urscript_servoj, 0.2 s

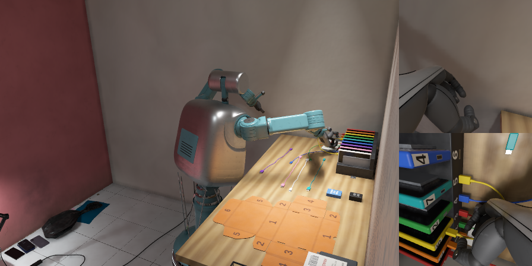R joints 118 39 -123 92 -143 49 93, 749 -285 85, 99 -14 0, 0 0 -100, 8, tips 17 30 107, 18 64 108, 6 43 74. L joints 141 31 -112 129 -113 96 -7, 549 153 189, 57 -25 -79, -40 -92 0, 10, tips 17 -29 106, 17 -65 108, 6 -43 74. Torso joints 153. Base. Camera -854 -1411 804, 47 81 -34, 85 -52 -5
servoj([2.0632, 0.6771, -2.1505, 1.6002, -2.4893, 0.8509, 1.6273]) # right
rq_move(234) # right
set_thumb([0.017, 0.030, 0.107]) # right
set_index([0.018, 0.064, 0.108]) # right
set_middle([0.006, 0.043, 0.074]) # right
servoj([2.4598, 0.5471, -1.9559, 2.2486, -1.9734, 1.6738, -0.1221]) # left
rq_move(228) # left
set_thumb([0.017, -0.029, 0.106]) # left
set_index([0.017, -0.065, 0.108]) # left
set_middle([0.006, -0.043, 0.074]) # left
set_torso([0.153])
set_base([0.000, 0.000, 0.0000])

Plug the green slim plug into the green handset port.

servoj([2.0960, 0.7214, -2.1663, 1.7605, -2.5148, 0.9589, 1.6955]) # right
rq_move(227) # right
set_thumb([0.017, 0.029, 0.107]) # right
set_index([0.017, 0.065, 0.108]) # right
servoj([2.4582, 0.5477, -1.9574, 2.2487, -1.9753, 1.6727, -0.1217]) # left
rq_move(227) # left
set_middle([0.006, -0.043, 0.075]) # left
set_base([0.000, 0.000, -0.0005])
